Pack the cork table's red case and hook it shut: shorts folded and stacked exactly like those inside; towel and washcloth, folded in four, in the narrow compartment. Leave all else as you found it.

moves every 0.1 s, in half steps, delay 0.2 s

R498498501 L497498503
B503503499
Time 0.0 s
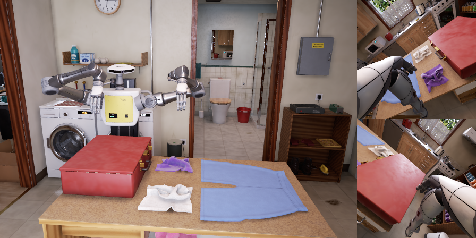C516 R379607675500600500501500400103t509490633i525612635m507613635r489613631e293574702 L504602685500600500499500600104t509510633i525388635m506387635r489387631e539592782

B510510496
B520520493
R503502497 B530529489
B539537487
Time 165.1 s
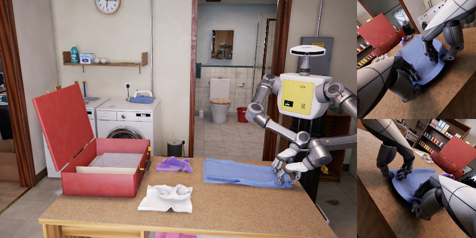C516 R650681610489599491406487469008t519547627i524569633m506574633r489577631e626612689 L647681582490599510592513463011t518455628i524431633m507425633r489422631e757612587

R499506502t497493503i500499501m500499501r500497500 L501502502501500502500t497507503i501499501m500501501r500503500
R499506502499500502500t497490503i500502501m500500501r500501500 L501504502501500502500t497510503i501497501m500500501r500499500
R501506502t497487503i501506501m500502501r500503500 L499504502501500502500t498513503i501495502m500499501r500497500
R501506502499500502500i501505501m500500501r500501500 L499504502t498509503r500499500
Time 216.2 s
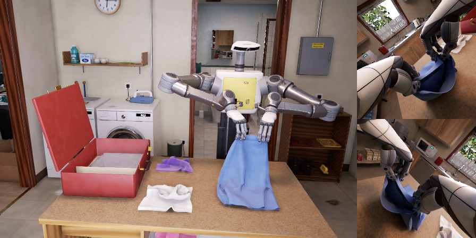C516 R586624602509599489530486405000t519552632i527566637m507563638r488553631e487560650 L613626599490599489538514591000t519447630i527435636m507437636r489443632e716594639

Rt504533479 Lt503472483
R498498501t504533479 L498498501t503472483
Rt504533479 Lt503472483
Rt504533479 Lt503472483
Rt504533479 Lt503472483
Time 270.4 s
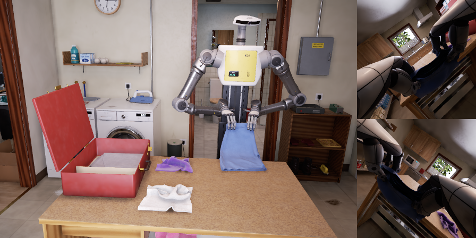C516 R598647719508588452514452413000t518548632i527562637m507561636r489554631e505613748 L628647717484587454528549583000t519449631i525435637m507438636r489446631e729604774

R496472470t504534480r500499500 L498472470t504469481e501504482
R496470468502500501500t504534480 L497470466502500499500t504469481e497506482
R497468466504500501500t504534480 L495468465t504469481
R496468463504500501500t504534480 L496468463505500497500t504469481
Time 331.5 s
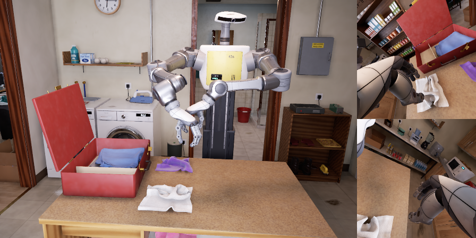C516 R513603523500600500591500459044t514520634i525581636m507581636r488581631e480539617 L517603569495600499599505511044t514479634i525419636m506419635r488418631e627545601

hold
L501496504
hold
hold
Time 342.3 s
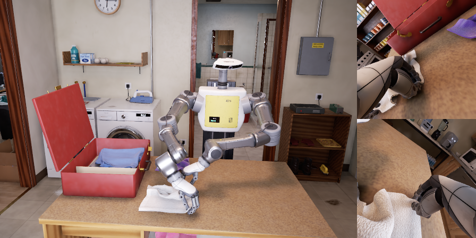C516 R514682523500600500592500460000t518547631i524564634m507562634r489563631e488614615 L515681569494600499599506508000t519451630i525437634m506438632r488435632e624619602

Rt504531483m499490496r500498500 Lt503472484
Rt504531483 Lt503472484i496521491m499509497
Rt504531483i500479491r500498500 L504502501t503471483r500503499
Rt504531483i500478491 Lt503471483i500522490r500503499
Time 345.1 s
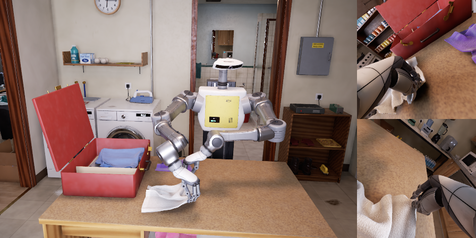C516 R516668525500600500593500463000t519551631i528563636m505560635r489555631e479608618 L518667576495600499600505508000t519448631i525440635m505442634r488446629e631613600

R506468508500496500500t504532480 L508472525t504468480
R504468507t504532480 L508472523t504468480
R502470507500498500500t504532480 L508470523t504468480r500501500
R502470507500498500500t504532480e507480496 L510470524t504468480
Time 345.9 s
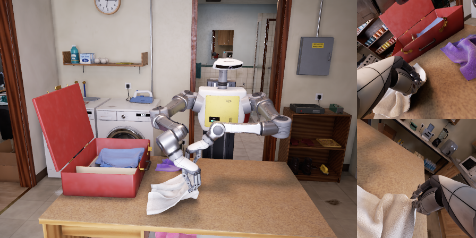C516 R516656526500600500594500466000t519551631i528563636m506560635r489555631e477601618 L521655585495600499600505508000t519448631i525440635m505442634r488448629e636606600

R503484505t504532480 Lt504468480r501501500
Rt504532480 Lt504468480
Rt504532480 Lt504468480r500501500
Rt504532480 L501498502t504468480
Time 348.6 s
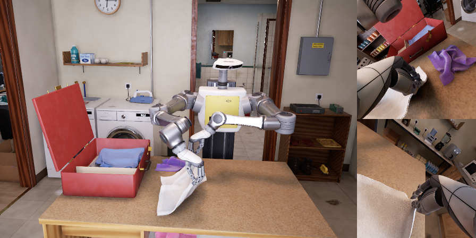C516 R520649529500600500596500472000t519551631i528563636m506560635r489555631e476598618 L527649605499600500600501503000t519448631i525440635m505442634r489450629e641602599

R507492506t504532480 L507494521t504468480
Rt504532480 Lt504468480r500501500
Rt504532480 L501500504501500498500t504468480
Rt504532480 L501500502t504468480
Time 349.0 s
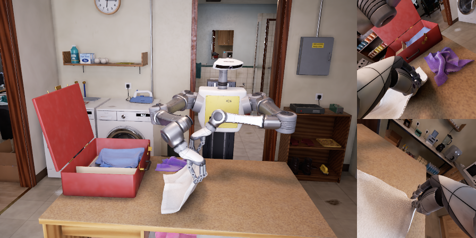C516 R521648530500600500596500473000t519551631i528563636m506560635r489555631e476597618 L529648609500600500600500501000t519448631i525440635m505442634r489449629e642602599

Rt504532480 Lt504468480r500499500
Rt504532480 Lt504468480
Rt504532480 Lt504468480
Rt504532480 Lt504468480r500501500
R501494504t504532480 L501494502t504468480
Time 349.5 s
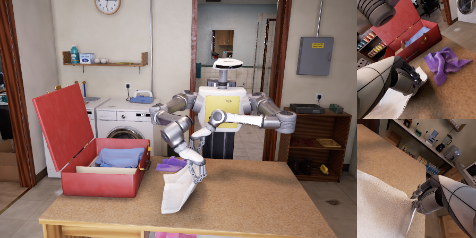C516 R521648529500600500596500473000t519551631i528563636m506560635r489555631e476597618 L529649609501600500600499501000t519448631i525440635m505442634r489450629e641601599

R501486504t504532480e510490494 L501486502t504468480e502488501
R501472504t504532480e512476495 L501472502t504468480r500499500e500474500
R503458503t504532480e512462495 L501458502t504468480e502460501
R503448505t504532480e512454495 L503450503t504468480e502454501
R503438505t504532480e512448495 L503440503t504468480r500501500e502446501
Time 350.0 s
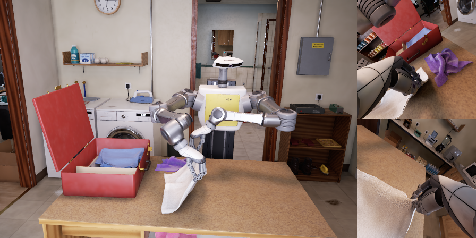C516 R521645529500600500596500473000t519551631i528563636m506560635r489555631e476595618 L529645609501600500600499501000t519448631i525440635m505442634r489450629e641599599

R501440502t504532480e512450493 L501440502t504468480e500446500
R501452502t504532480e514458494 L501452502t504468480e500456500
R501458502t504532480e514462494 L502458501t504468480r500499500e500460500
R503456503t504532480e512460495 L502458501t504468480e502460501
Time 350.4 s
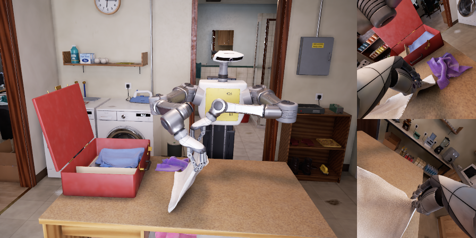C516 R521632530500600500596500473000t519551631i528563636m506560635r489555631e476582618 L529632609501600500600499501000t519448631i525440635m505442634r489450629e641586599

R503452505t504532480e512456495 L501452502t504468480e500456500
R501450504t504532480e512454495 L501450504t504468480r500501500e500454500
R501450504t504532480e512454495 L501450504t504468480e500454500
R503452505t504532480e514458494 L501454502t504468480e502456501
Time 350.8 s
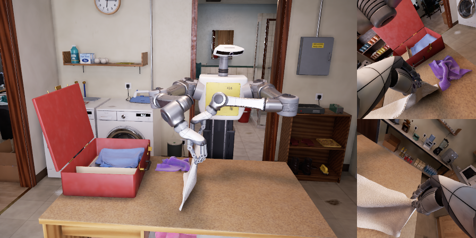C516 R521623529500600500596500473000t519551631i528563636m506560635r489555631e476573618 L529623609501600500600499501000t519448631i525440635m505442634r489450629e641576599

R503452503t504532480e514456494 L501454502t504468480r500499500e502456501
R503454503t504532480e514456494 L501456502t504468480e502456501
R501462502t504532480e512460495 L501462502t504468480e502462501
R501476504t504532480e512474495 L503476503t504468480r500501500e502476501
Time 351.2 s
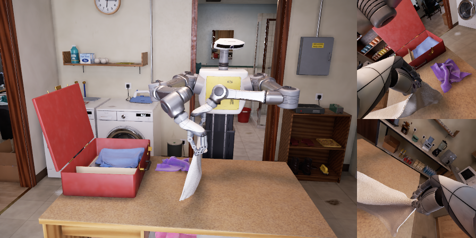C516 R521614529500600500596500473000t519551631i528563636m506560635r489555631e476563618 L529614609501600500600499501000t519448631i525440635m505442634r489450629e641567599

R501488504t504532480 Lt504468480
Rt504532480 L501496502t504468480
Rt504532480 Lt504468480r500499500
Rt504532480 Lt504468480
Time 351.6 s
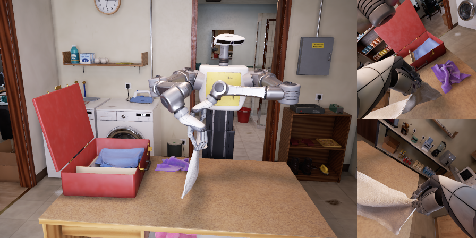C516 R521611529500600500596500473000t519551631i528563636m506560635r489555631e476560618 L529611609501600500600499501000t519448631i525440635m505442634r489450629e641564599

Rt504532480 Lt504468480
Rt504532480 Lt504468480r500501500
Rt504532480 Lt504468480
Rt504532480 Lt504468480
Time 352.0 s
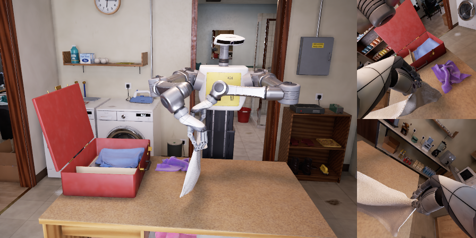C516 R521611529500600500596500473000t519551631i528563636m506560635r489555631e476560618 L529611609501600500600499501000t519448631i525440635m505442634r489449629e641564599

Rt504532480 Lt504468480r500499500
Rt504532480 Lt504468480
Rt504532480 Lt504468480
Rt504532480 Lt504468480r500501500
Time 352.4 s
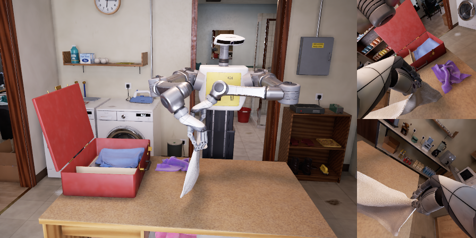C516 R521611529500600500596500473000t519551631i528563636m506560635r489555631e476560618 L529611609501600500600499501000t519448631i525440635m505442634r489450629e641564599

Rt504532480 Lt504468480
Rt504532480 Lt504468480
Rt504532480 Lt504468480r500499500
Rt504532480 Lt504468480
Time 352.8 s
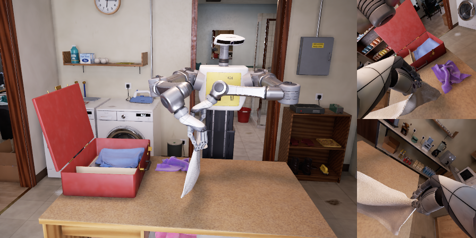C516 R521611529500600500596500473000t519551631i528563636m506560635r489555631e476560618 L529611609501600500600499501000t519448631i525440635m505442634r489450629e641564599

Rt504532480 Lt504468480
Rt504532480 Lt504468480r500501500
Rt504532480 Lt504468480
Rt504532480 Lt504468480
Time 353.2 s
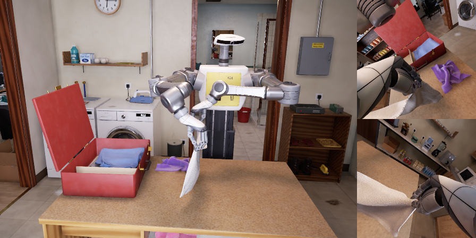C516 R521611529500600500596500473000t519551631i528563636m506560635r489555631e476560618 L529611609501600500600499501000t519448631i525440635m505442634r489449629e641564599

Rt504532480 Lt504468480r500499500
Rt504532480 Lt504468480
Rt504532480 Lt504468480
Rt504532480 Lt504468480r500501500
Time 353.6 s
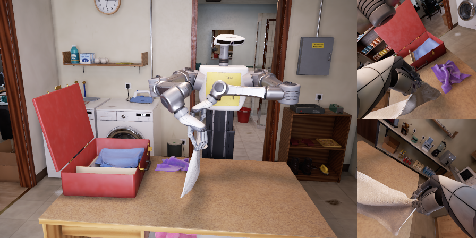C516 R521611529500600500596500473000t519551631i528563636m506560635r489555631e476560618 L529611609501600500600499501000t519448631i525440635m505442634r489449629e641564599

Rt504532480 Lt504468480
Rt504532480 Lt504468480
Rt504532480 Lt504468480r500499500
Rt504532480 Lt504468480
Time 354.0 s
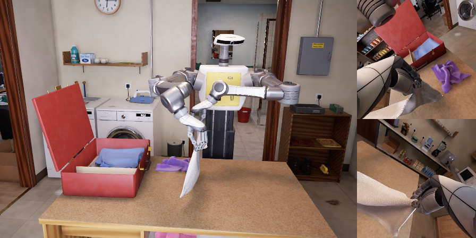C516 R521611529500600500596500473000t519551631i528563636m506560635r489555631e476560618 L529611609501600500600499501000t519448631i525440635m505442634r489450629e641564599

Rt504532480 Lt504468480
Rt504532480 Lt504468480r500501500
Rt504532480 Lt504468480
Rt504532480 Lt504468480
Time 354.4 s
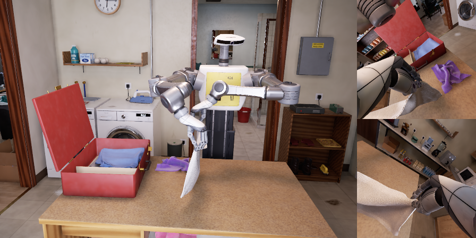C516 R521611529500600500596500473000t519551631i528563636m506560635r489555631e476560618 L529611609501600500600499501000t519448631i525440635m505442634r489449629e641564599

Rt504532480 Lt504468480r500499500
Rt504532480 Lt504468480
Rt504532480 Lt504468480
Rt504532480 Lt504468480r500501500
Rt504532480 Lt504468480
Rt504532480 Lt504468480
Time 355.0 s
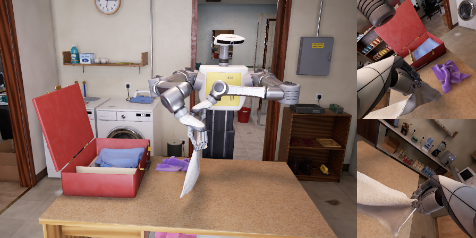C516 R521611529500600500596500473000t519551631i528563636m506560635r489555631e476560618 L529611609501600500600499501000t519448631i525440635m505442634r489449629e641564599

Rt504532480 Lt504468480r500499500
Rt504532480 Lt504468480
Rt504532480 Lt504468480 B495500500
Rt504532480 Lt504468480r500501500 B485500500
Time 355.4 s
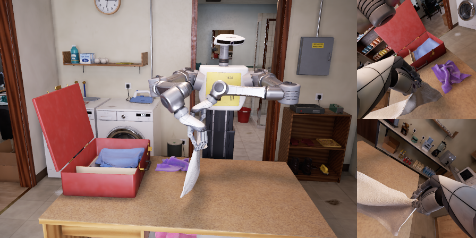C516 R521611529500600500596500473000t519551631i528563636m506560635r489555631e476560618 L529611609501600500600499501000t519448631i525440635m505442634r489449629e641564599

Rt504532480 Lt504468480 B470500500
Rt504532480 L503494511498500501500t504468480 B457500500
Rt504532480 Lt504468480 B445501501
Rt504532480 Lt504468480r500499500 B438501501
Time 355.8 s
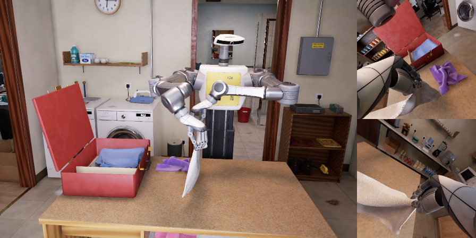C516 R522612539500600501596500473000t519551631i528563636m506560635r489555631e476560629 L530611619500600500600500501000t519448631i525440635m505442634r489450629e642564610

Rt504532480 Lt504468480 B435501501
Rt504532480 Lt504468480 B436500500
Rt504532480 Lt504468480r500501500 B440500500
Rt504532480 Lt504468480 B447501500
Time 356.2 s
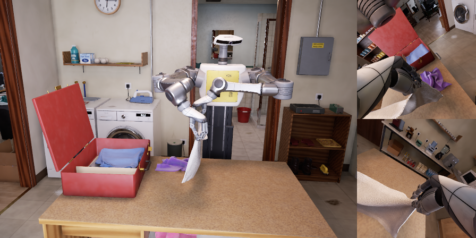C516 R525610566500600500596500474000t519551631i528563636m506560635r489555631e480560654 L533611646500600500600500501000t519448631i525440635m505442634r489449629e646564636

Rt504532480 Lt504468480 B458501501
Rt504532480 Lt504468480r500499500 B471500500
Rt504532480 Lt504468480r500498501 B486500500
Rt504532480 Lt504468480r500499500
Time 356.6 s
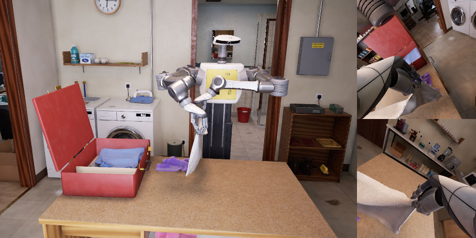C516 R527610583500600500596500474000t519551631i528563636m506560635r489555631e482560669 L534611663500600499600500502000t519448631i525440635m505442634r489450629e647564651

Rt504532480 Lt504468480r500501500
Rt504532480 Lt504468480
Rt504532480 Lt504468480
Rt504532480 Lt504468480r500498501
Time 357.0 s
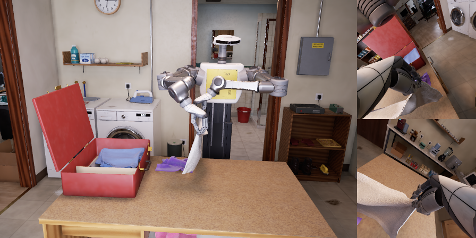C516 R527612583500600501596500474000t519551631i528563636m506560635r489555631e483560673 L535612663500600500600500502000t519448631i525440635m505442634r489450630e648564655

Rt504532480 Lt504468480
Rt504532480 Lt504468480
Rt504532480 Lt504468480
Rt504532480 Lt504468480
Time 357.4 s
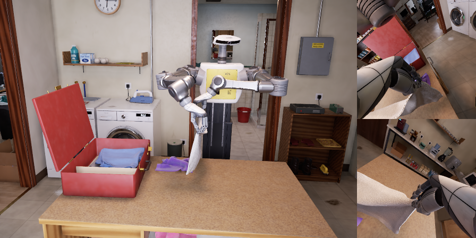C516 R527611585500600500596500474000t519551631i528563636m506560635r489555631e482560673 L535611665500600500600500501000t519448631i525440635m505442634r489448630e647564655

Rt504532480 Lt504468480
Rt504532480 Lt504468480
Rt504532480 Lt504468480
Rt504532480 Lt504468480
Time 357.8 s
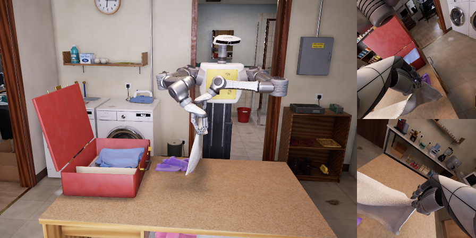C516 R527611584500600500596500474000t519551631i528563636m506560635r489555631e482560673 L535611664500600500600500501000t519448631i525440635m505442634r489448630e648564655

Rt504532480 Lt504468480
Rt504532480 Lt504468480
Rt504532480 Lt504468480
Rt504532480 Lt504468480
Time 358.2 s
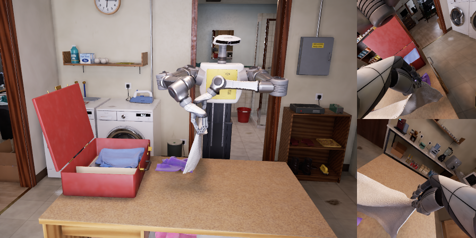C516 R527611584500600500596500474000t519551631i528563636m506560635r489555631e482560673 L535611664500600500600500501000t519448631i525440635m505442634r489448630e648564655

Rt504532480 Lt504468480
Rt504532480 Lt504468480
Rt504532480 Lt504468480
Rt504532480 Lt504468480
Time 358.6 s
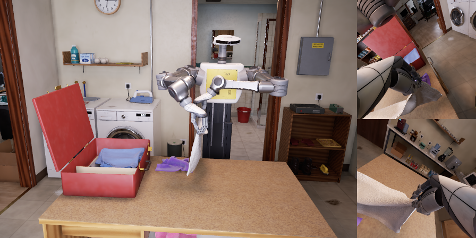C516 R527611584500600500596500474000t519551631i528563636m506560635r489555631e482560673 L535611664500600500600500501000t519448631i525440635m505442634r489448630e648564655

Rt504532480 Lt504468480
Rt504532480 Lt504468480
Rt504532480 Lt504468480
Rt504532480 Lt504468480
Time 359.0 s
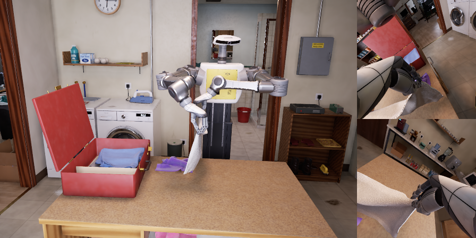C516 R527611584500600500596500474000t519551631i528563636m506560635r489555631e482560673 L535611664500600500600500501000t519448631i525440635m505442634r489448630e648564655

Rt504532480 Lt504468480
Rt504532480 Lt504468480
Rt504532480 Lt504468480
Rt504532480 Lt504468480
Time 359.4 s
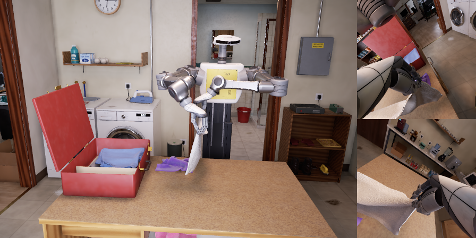C516 R527611584500600500596500474000t519551631i528563636m506560635r489555631e482560673 L535611664500600500600500501000t519448631i525440635m505442634r489448630e648564655

Rt504532480 Lt504468480
Rt504532480 Lt504468480
Rt504532480 Lt504468480
Rt504532480 Lt504468480
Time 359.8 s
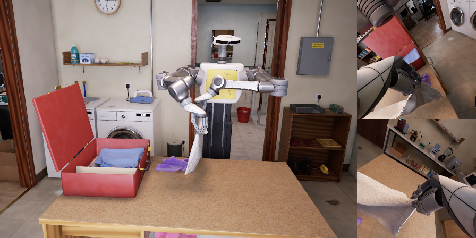C516 R527611584500600500596500474000t519551631i528563636m506560635r489555631e482560673 L535611664500600500600500501000t519448631i525440635m505442634r489448630e648564655

Rt504532480 Lt504468480
Rt504532480 Lt504468480
Rt504532480 Lt504468480
Rt504532480 Lt504468480
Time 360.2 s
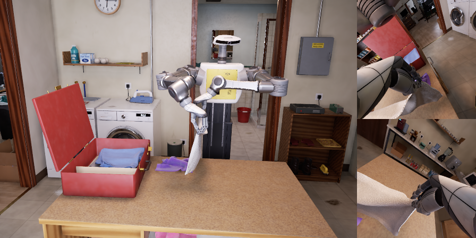C516 R527611584500600500596500474000t519551631i528563636m506560635r489555631e482560673 L535611664500600500600500501000t519448631i525440635m505442634r489448630e648564655

Rt504532480 Lt504468480
R503498505t504532480 Lt504468480
R507498506t504532480 L508500508t504468480
R512500508500498500500t504532480 L515500514t504468480
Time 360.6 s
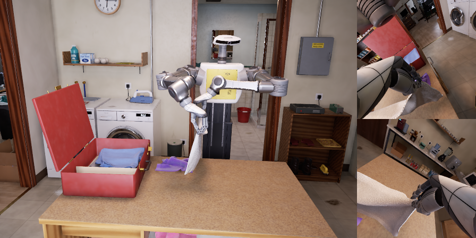C516 R527611584500600500596500474000t519551631i528563636m506560635r489555631e482560673 L535611664500600500600500501000t519448631i525440635m505442634r489448630e648564655

R516500509t504532480 L519500516500502500500t504468480
R518500509500496500500t504532480 L519500516t504468480
R516500509t504532480 L518500517500502500500t504468480
R516500509500498500500t504532480 L518502517500502500500t504468480
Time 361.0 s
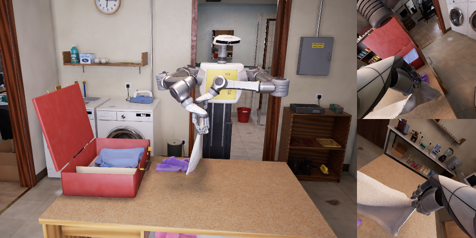C516 R530611585500600500597500475000t519551631i528563636m506560635r489555631e482560673 L537611667500600500600500501000t519448631i525440635m505442634r489448630e650565655

R516500511500498500500t504532480 L516502517t504468480
R516500511498496499500t504532480 L516502517500502500500t504468480
R516500509t504532480 L518500517t504468480
R514498508500498500500t504532480 L518500517500502500500t504468480
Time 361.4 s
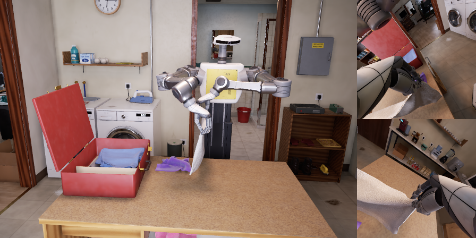C516 R533612587500600500597500477000t519551631i528563636m506560635r489555631e482561673 L541612670500600500600500500000t519448631i525440635m505442634r489448630e653565656

R516500509500498500500t504532480 L518500517t504468480
R516500509500496500500t504532480 L516502517500502500500t504468480
R516500509t504532480 L516502517t504468480
R514498508500498500500t504532480 L517500515501502498500t504468480
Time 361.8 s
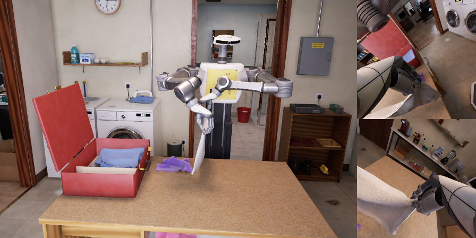C516 R536613588500600500598500479000t519551631i528563636m506560635r489555631e482561673 L544612673500600500600500499000t519448631i525440635m505442634r489448630e656566656

R510498507t504532480 L511500511t504468480
Rt504532480 L504498507500502500500t504468480
Rt504532480 Lt504468480
Rt504532480 L501498502t504468480
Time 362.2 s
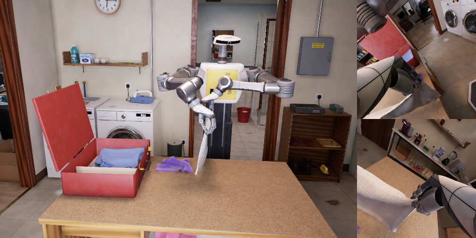C516 R538613588500600500598500480000t519551631i528563636m506560635r489555631e483562673 L546613675500600500600500498000t519448631i525440635m505442634r489448630e658566656

Rt504532480 Lt504468480
Rt504532480 Lt504468480
Rt504532480 Lt504468480
Rt504532480 Lt504468480
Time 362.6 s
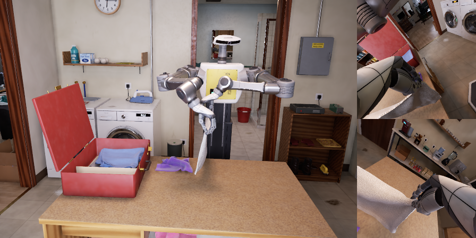C516 R538613588500600500598500480000t519551631i528563636m506560635r489555631e483562673 L546613675500600500600500497000t519448631i525440635m505442634r489448630e658566657

Rt504532480 Lt504468480
Rt504532480 Lt504468480
Rt504532480 Lt504468480
Rt504532480 Lt504468480
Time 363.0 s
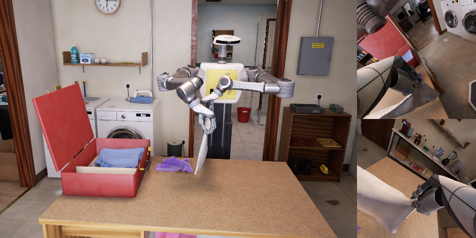C516 R538613588500600500598500480000t519551631i528563636m506560635r489555631e483562673 L546613675500600500600500497000t519448631i525440635m505442634r489448630e658566657

Rt504532480 Lt504468480
Rt504532480 Lt504468480
Rt504532480 Lt504468480
Rt504532480 Lt504468480
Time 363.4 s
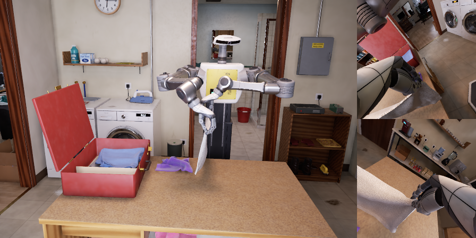C516 R538613588500600500598500480000t519551631i528563636m506560635r489555631e483562673 L546613675500600500600500497000t519448631i525440635m505442634r489448630e658566657

Rt504532480 Lt504468480
Rt504532480 Lt504468480
Rt504532480 Lt504468480
Rt504532480 Lt504468480
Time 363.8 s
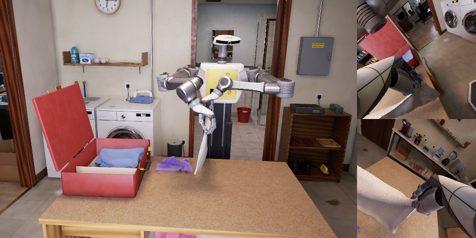C516 R538613588500600500598500480000t519551631i528563636m506560635r489555631e483562673 L546613675500600500600500497000t519448631i525440635m505442634r489448630e658566657

Rt504532480 Lt504468480
Rt504532480 Lt504468480
Rt504532480 Lt504468480
Rt504532480 Lt504468480
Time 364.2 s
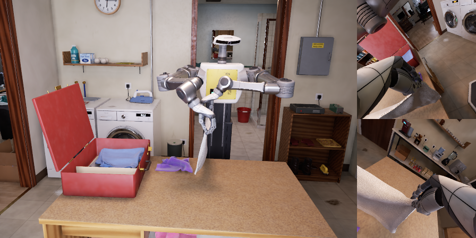C516 R538613588500600500598500480000t519551631i528563636m506560635r489555631e483562673 L546613675500600500600500497000t519448631i525440635m505442634r489448630e658566657

Rt504532480 Lt504468480
Rt504532480 Lt504468480
Rt504532480 Lt504468480
Rt504532480 Lt504468480
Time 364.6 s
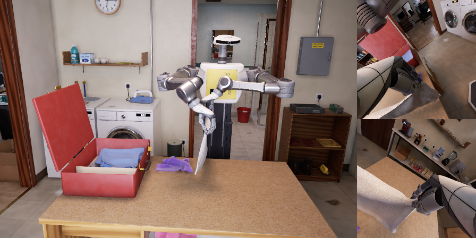C516 R538613588500600500598500480000t519551631i528563636m506560635r489555631e483562673 L546613675500600500600500497000t519448631i525440635m505442634r489448630e658566657

Rt504532480 Lt504468480
Rt504532480 Lt504468480
Rt504532480 Lt504468480
Rt504532480 Lt504468480
